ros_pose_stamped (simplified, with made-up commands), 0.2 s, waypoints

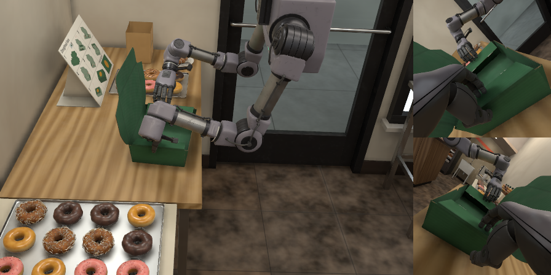R 434 -181 921, 7 30 -95, 13 94 31, 52, tips 15 16 124, 24 81 125, 5 84 125, -14 79 121, -35 79 110. L 462 122 920, 13 -23 -97, 7 97 -22, 34, tips 15 -23 124, 23 -72 125, 5 -73 125, -13 -70 122, -33 -70 109. Base. Camera 343 1507 1922, -4 -82 -57, -100 1 5
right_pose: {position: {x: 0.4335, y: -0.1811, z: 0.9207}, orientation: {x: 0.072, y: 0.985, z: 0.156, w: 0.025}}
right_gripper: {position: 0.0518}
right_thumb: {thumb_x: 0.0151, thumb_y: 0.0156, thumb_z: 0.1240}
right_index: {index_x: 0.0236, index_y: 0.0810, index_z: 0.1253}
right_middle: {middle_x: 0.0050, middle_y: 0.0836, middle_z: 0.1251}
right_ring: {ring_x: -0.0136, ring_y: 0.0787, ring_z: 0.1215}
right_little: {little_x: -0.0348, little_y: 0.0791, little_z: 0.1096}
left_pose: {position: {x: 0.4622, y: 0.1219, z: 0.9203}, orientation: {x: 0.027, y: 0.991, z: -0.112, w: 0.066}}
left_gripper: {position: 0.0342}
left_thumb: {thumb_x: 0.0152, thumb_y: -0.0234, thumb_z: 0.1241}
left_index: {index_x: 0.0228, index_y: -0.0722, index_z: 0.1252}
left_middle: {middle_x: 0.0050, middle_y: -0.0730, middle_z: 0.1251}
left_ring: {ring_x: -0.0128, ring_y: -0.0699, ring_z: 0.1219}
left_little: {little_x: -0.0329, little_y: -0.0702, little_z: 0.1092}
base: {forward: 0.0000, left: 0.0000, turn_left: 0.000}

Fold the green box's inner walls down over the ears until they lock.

right_pose: {position: {x: 0.4345, y: -0.1709, z: 0.9225}, orientation: {x: 0.069, y: 0.987, z: 0.139, w: 0.042}}
right_gripper: {position: 0.0438}
right_thumb: {thumb_x: 0.0155, thumb_y: 0.0218, thumb_z: 0.1240}
right_index: {index_x: 0.0236, index_y: 0.0770, index_z: 0.1253}
right_middle: {middle_x: 0.0050, middle_y: 0.0812, middle_z: 0.1251}
right_ring: {ring_x: -0.0137, ring_y: 0.0764, ring_z: 0.1214}
right_little: {little_x: -0.0344, little_y: 0.0779, little_z: 0.1096}
left_pose: {position: {x: 0.4624, y: 0.1216, z: 0.9201}, orientation: {x: 0.027, y: 0.991, z: -0.111, w: 0.066}}
left_gripper: {position: 0.0279}
left_thumb: {thumb_x: 0.0157, thumb_y: -0.0272, thumb_z: 0.1235}
left_index: {index_x: 0.0229, index_y: -0.0698, index_z: 0.1246}
left_middle: {middle_x: 0.0050, middle_y: -0.0720, middle_z: 0.1251}
left_ring: {ring_x: -0.0122, ring_y: -0.0674, ring_z: 0.1218}
left_little: {little_x: -0.0327, little_y: -0.0684, little_z: 0.1091}
base: {forward: 0.0001, left: 0.0001, turn_left: 0.000}
